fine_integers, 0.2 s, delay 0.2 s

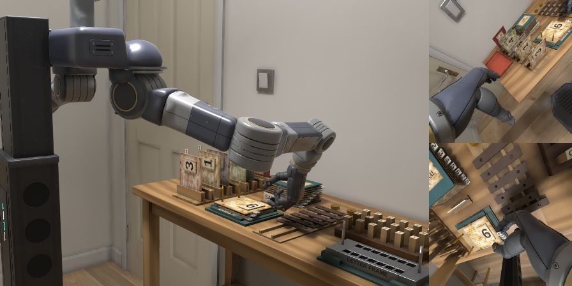R 470 -232 76, -30 86 -41, 29 -32 -90, 29, tips 15 25 124, 24 68 125, 6 69 125, -10 40 66, -21 39 59. L 307 276 259, -12 0 -99, -96 24 12, 96, tips 15 12 123, 21 -106 124, 4 -106 125, -13 -107 122, -28 -104 102. Base. Camera -396 -1170 443, 57 80 -18, 81 -58 2
46985,-23230,7640,-19256,-5031,1082,2854,1513,2513,12407,2412,6833,12523,610,6901,12498,-1016,3952,6568,-2139,3872,5923,30694,27551,25867,18809,-23908,-1104,9600,1508,1202,12308,2107,-10567,12423,400,-10621,12530,-1252,-10689,12155,-2812,-10438,10221,0,0,0

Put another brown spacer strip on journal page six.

47292,-25801,8095,-18497,-10709,459,2873,1527,2467,12387,2409,6837,12521,606,6894,12502,-1016,3997,6599,-2120,3872,5930,30670,27552,25892,18807,-23902,-1106,9600,1508,1201,12308,2107,-10567,12423,400,-10620,12530,-1252,-10689,12154,-2812,-10438,10222,-16,10,-2
